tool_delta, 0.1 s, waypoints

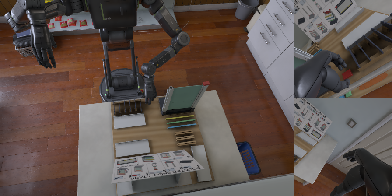R -390 664 573, 0 100 0, 15 0 -99, 96, tips 15 -12 123, 21 106 124, 4 106 125, -13 107 122, -28 104 102. L 50 1119 605, 0 100 -1, -14 1 99, 32, tips 15 -23 124, 24 -70 125, 6 -70 125, -10 -41 66, -22 -40 59. Base. Camera 1981, 4 88 48, 100 -4 0

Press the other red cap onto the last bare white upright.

R501500500501500500500 L500500514499500500501t500500500i500500500m500501500r500500500l500500500 B500500500
